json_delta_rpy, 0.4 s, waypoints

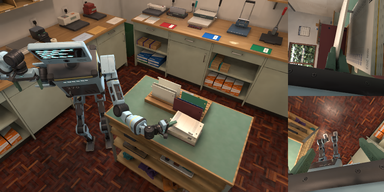R 382 -202 434, 0 0 -100, 0 -100 0, 110. L 519 676 106, -31 95 -8, -4 -9 -100, 4. Base. Camera 1314 334 1166, -72 11 -69, 15 99 0

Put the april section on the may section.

{"right": {"position": {"x": 0.0, "y": -0.1, "z": 0.0}}, "left": {"position": {"x": -0.3, "y": -0.8, "z": -26.8}, "rotation": {"roll": 0.2, "pitch": 0.0, "yaw": 0.0}, "grip": 0.00}}
